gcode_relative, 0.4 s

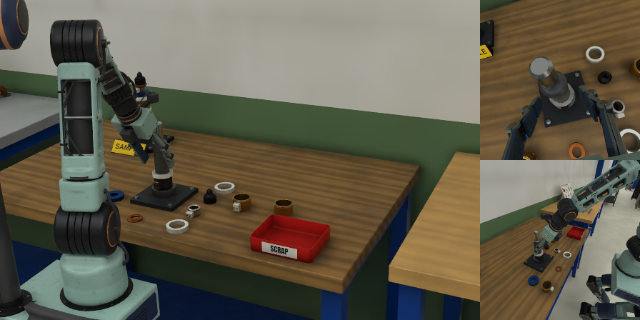R 526 163 129, 51 -1 -86, -2 -100 0, 75. Base. Camera -904 -821 818, 82 42 -38, 44 -90 -4

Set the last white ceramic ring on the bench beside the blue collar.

G91 G1 X17.5 Y-1.4 Z-26.0
